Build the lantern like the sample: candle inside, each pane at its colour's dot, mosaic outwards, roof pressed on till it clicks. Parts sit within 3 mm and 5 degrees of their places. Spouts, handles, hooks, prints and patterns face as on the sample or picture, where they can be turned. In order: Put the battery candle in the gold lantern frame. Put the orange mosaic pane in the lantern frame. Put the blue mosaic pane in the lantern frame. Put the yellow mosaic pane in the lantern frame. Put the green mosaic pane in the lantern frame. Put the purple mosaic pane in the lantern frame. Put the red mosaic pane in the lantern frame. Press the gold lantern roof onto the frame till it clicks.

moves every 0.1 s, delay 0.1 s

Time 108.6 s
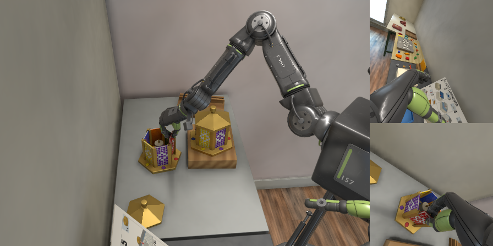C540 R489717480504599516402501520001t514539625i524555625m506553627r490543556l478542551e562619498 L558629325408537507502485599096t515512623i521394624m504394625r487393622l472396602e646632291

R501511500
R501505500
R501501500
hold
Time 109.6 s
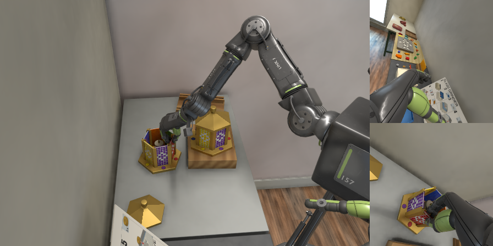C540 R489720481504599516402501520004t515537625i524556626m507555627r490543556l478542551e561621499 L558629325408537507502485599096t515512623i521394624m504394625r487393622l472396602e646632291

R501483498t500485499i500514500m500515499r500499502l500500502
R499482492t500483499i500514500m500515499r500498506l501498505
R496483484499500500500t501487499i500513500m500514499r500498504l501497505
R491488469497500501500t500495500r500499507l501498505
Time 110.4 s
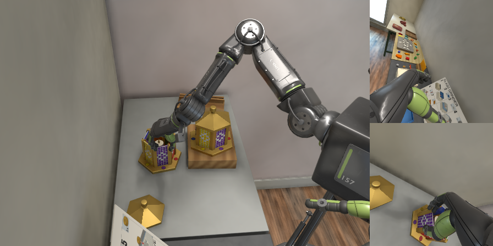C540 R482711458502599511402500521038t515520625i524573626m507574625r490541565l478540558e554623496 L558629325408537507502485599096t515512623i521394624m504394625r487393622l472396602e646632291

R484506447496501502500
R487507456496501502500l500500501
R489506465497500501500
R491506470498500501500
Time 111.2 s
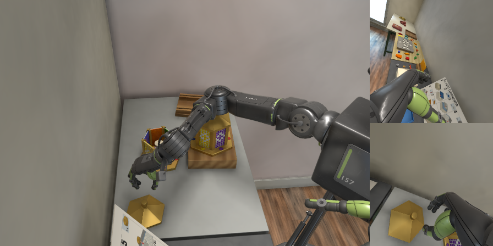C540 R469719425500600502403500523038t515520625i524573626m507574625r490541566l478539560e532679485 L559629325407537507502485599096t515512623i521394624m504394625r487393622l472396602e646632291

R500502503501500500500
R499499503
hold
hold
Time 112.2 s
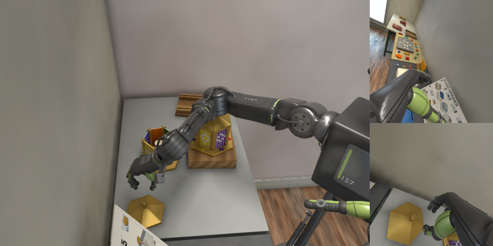C540 R468720425500600504403499523038t515520625i524573626m507574625r490541566l478539560e531677485 L558629325408537507502485599096t515512623i521394624m504394625r487393622l472396602e646632291

L504498500
hold
hold
hold
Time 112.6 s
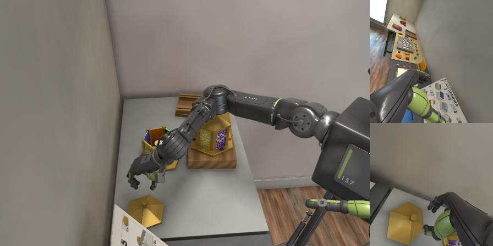C540 R469719425500600504403499523038t515520625i524573626m507574625r490541566l478539560e531677485 L558629325408537507502485599096t515512623i521394624m504394625r487393622l472396602e646632291

Re499492501
Re498485502
Re498484502
hold
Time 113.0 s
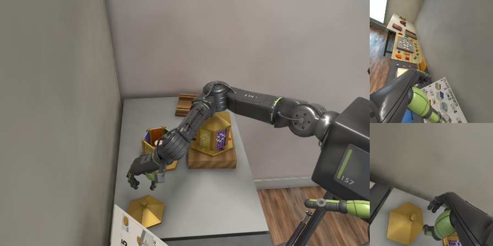C540 R469719425500600504403499523038t515520625i524573626m507574625r490541566l478539560e531672485 L558629325408537507502485599096t515512623i521394624m504394625r487393622l472396602e646632291

Re499490501 L502499500
hold
Re499490501
hold
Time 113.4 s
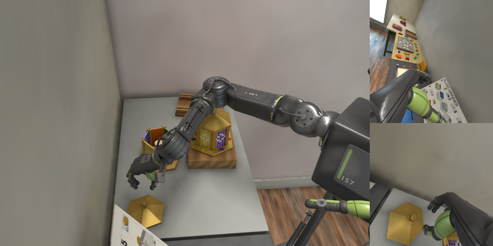C540 R469719425500600504403499523038t515520625i524573626m507574625r490541566l478539560e530668486 L558629325408537507502485599096t515512623i521394624m504394625r487393622l472396602e646632291

Re499495500
hold
Re499494500
hold
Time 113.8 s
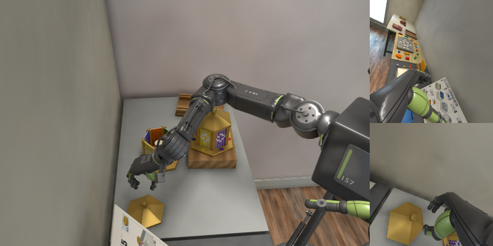C540 R469719425500600504403499523038t515520625i524573626m507574625r490541566l478539560e530667486 L558629325408537507502485599096t515512623i521394624m504394625r487393622l472396602e646632291

hold
hold
hold
R501503492499500500500
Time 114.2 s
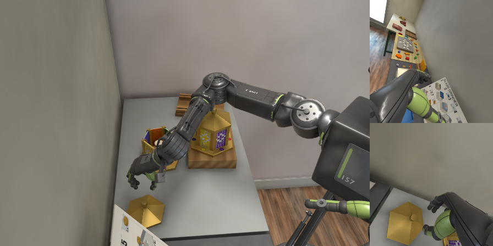C540 R469719425500600503403499523038t515520625i524573626m507574625r490541566l478539560e530665486 L558629325408537507502485599096t515512623i521394624m504394625r487393622l472396602e646632291

R500508484498500500500
R499511484498499500500
R500511489
R501507495499500500500
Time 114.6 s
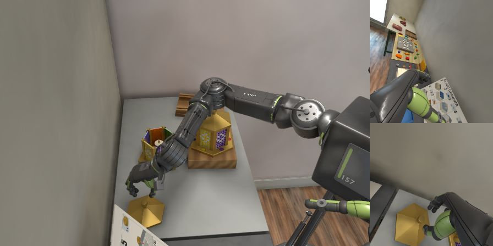C540 R468723420500600501403500522038t515520625i524573626m507574625r490541566l478539560e528668482 L558629325408537507502485599096t515512623i521394624m504394625r487393622l472396602e646632291

R501501499
hold
hold
R502505500500500501500t500506500i500494500m500495500
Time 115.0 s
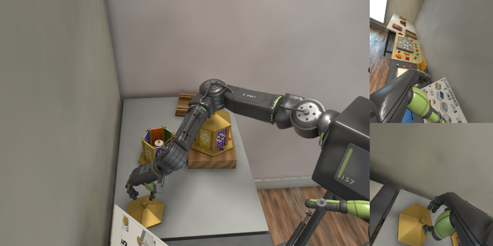C540 R468725419500600500403500523038t515520625i524573626m507574625r490541566l478539560e528669481 L558629325408537507502485599096t515512623i521394624m504394625r487393622l472396602e646632291

R502513500
R502516500t500506500i500494500m500495500
R501514500t500505500i500494500m500495500
R501508500t500505500i500494500m500495500
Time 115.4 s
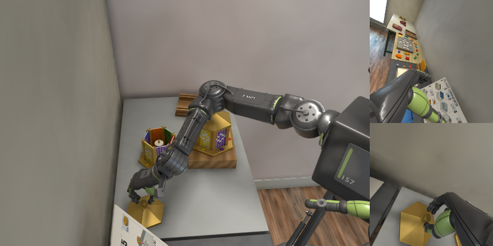C540 R468731419500600501403500523026t515526625i524567626m507568625r490541566l478539560e528670481 L558629325408537507502485599096t515512623i521394624m504394625r487393622l472396602e646632291

R501504500t500505500i500494500m500495500
Rt500505500i500494500m500495500
Rt500503500i500494500m500495500
Rt500500499i500499500m500494500
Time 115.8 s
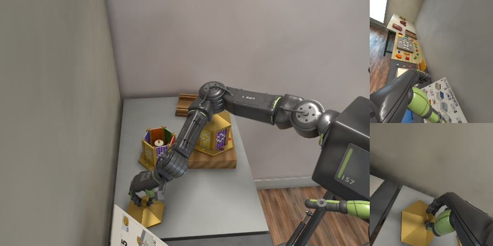C540 R468733419500600501403499523016t515530625i524561626m507562626r490541566l478539560e527671481 L558629325408537507502485599096t515512623i521394624m504394625r487393622l472396602e646632291

Rt501513496i498493497m499495497r500500499l501500499
Rt503525491i497489495m499491495r500500497l501500497
Rt503527491i498489496
Rt503524492r500500497
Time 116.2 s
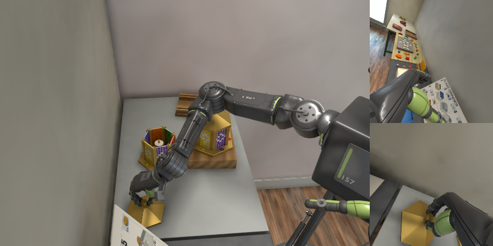C540 R468733419500600501403500523013t515532624i524560625m506561625r490541564l479539557e527671481 L558629325408537507502485599096t515512623i521394624m504394625r487393622l472396602e646632291

Rm500491496r500500497l500500498
R502496500t503523491i497488495m500489495l501500498
R502487500i497487495r500500497l501501498
R501475500t503524491r500500497l500501498
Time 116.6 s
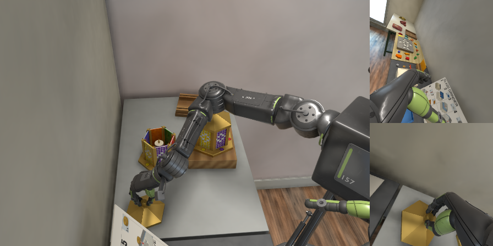C540 R468731419500600501403499523013t515533624i524560625m507562625r491541561l479540555e528671481 L558629325408537507502485599096t515512623i521394624m504394625r487393622l472396602e646632291

R501463499t503525490l500500498
R502455500t503526489i497486495m499487494r499500497l500500498
R502458506t504529487i497485494m499486493l500500498
R503464513500501500500t504530487i497484494r500501498
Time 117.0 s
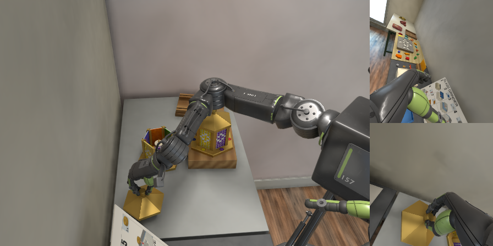C540 R468714420500600500403499523013t515533624i524560626m506562625r490540558l479540553e528667483 L558629325408537507502485599096t515512623i521394624m504394625r487393622l472396602e646632291

R505469528500502500500l500501499
R507472543500503500500m499485493l500501499
R508476552500503500500r499501499
R509481555500503500500
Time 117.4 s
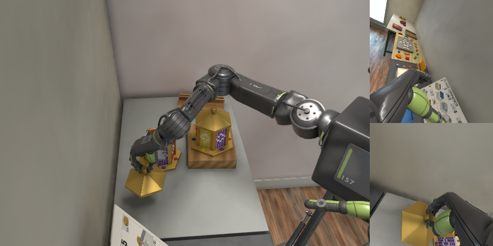C540 R471703437499600500404499527012t515533624i524560626m506562625r490541557l478541551e538657495 L558629325408537507502485599096t515512623i521394624m504394625r487393622l472396602e646632291

R509486556500504500500e538475531
R509490555500504500500
R508492557500504500500
R508494557500504500500
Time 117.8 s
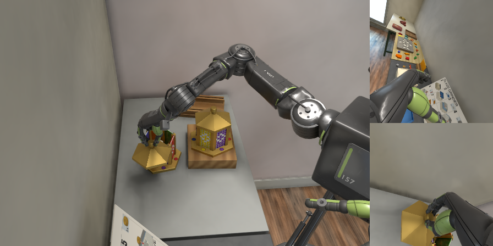C540 R474698462499600500405499532012t515533624i524560626m506562625r490542556l478541551e555646506 L558629325408537507502485599096t515512623i521394624m504394625r487393622l472396602e646632291

R508497552500503500500
R508501545501503500500
R506505531
R503507519500501500500
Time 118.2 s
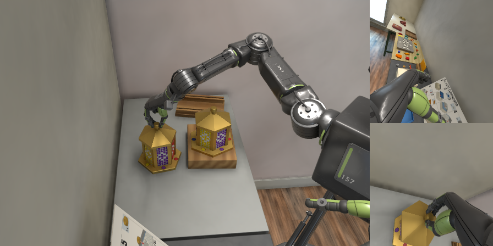C540 R478699482499600500407499536012t515533624i524560626m506562625r490542556l478541551e567641511 L559629326407537507502485599096t515512623i521394624m504394625r487393622l472396602e646632291

R501504508500501500500
R501500501
hold
hold
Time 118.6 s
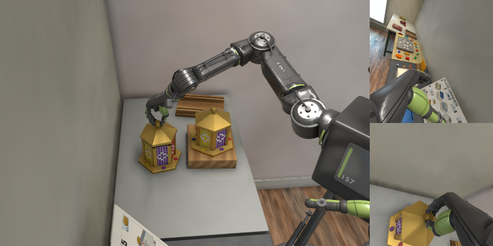C540 R478701484500600500407499537012t515533624i524560626m506562625r490542556l478541551e568641511 L558629325408537507502485599096t515512623i521394624m504394625r487393622l472396602e646632291

hold
R501501498500500501500
R502504497500500502500
R501506498
